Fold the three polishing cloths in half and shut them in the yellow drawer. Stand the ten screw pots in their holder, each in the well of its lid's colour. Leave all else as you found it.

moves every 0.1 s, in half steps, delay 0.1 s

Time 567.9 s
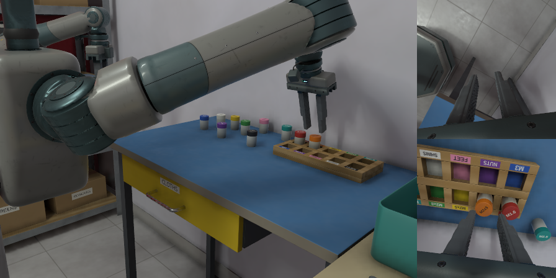C518 R579574510523595520434500575039e546499413 L406566587500600500517500599030e325525590

R429486589e474480586
R424494595e472486594
R423498597501500498503e471494596
R423498597e467498598
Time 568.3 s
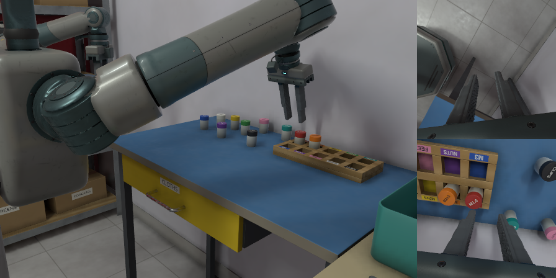C518 R567572526524595520434501575039e542495427 L406566588500600500517500599030e325525590

R424500595e463500599
R423500597e458504601
R423498597502500501500e456506601
R423498597e451510600
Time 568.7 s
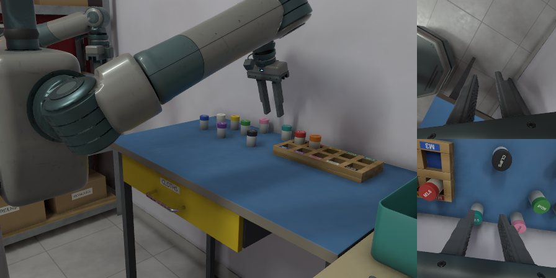C518 R554572543524595520435501576042e536494444 L406566588500600500517500599030e325525590

R423498597e446514601
R423500597e440520601
R423500597e436524600
R424504595e431528599
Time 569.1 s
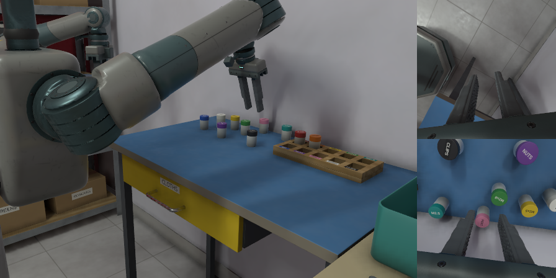C518 R540572561523595520435501576042e527496461 L406566588500600500517500599030e325525590

R429514589e434536593
R447530565e450538571
R469544539
R488554514
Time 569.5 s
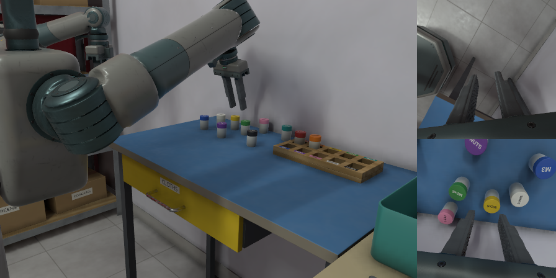C518 R529577576524595519435501576042e514502478 L405566588500600500517500599030e325525590

R497556503
R498548499
R500536497
R500520497
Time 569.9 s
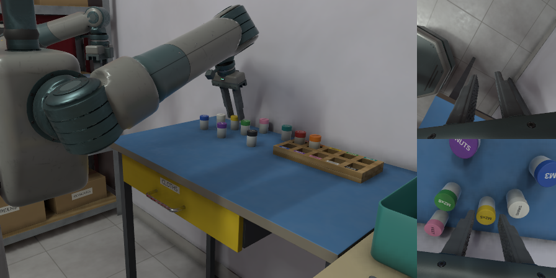C518 R528585577524595520435500576042e515506479 L406566588500600500517500599030e325525590

hold
R498500496
hold
hold
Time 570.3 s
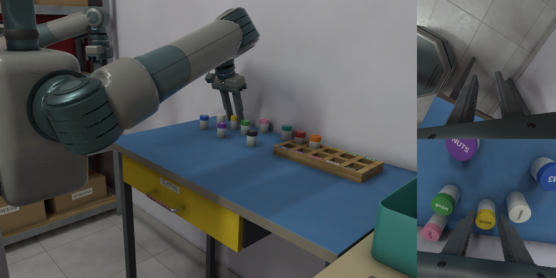C518 R528587577524595520434500576042e516507479 L406566588500600500517500599030e325525590

hold
hold
R500498497500500500496
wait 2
R500498497500500500496
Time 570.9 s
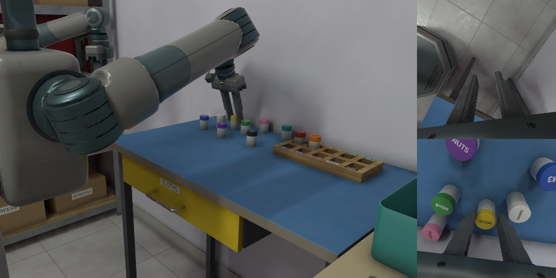C518 R528587577524595520435500576038e516507479 L406566588500600500517500599030e325525590

hold
R500498497500500500496
hold
R500498497500500500496
